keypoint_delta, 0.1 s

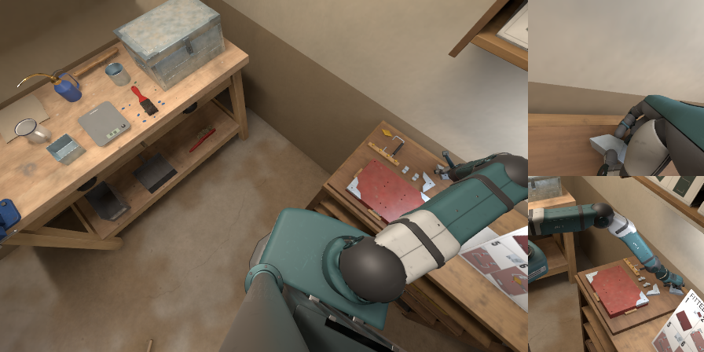R 800 877 366, -4 95 31, 99 -1 15, 11, tips 17 27 107, 18 63 108, 6 43 74. Camera 907, 0 93 36, 100 0 0

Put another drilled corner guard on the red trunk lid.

R500500500511501501488501498t500505498i501495497m500500498
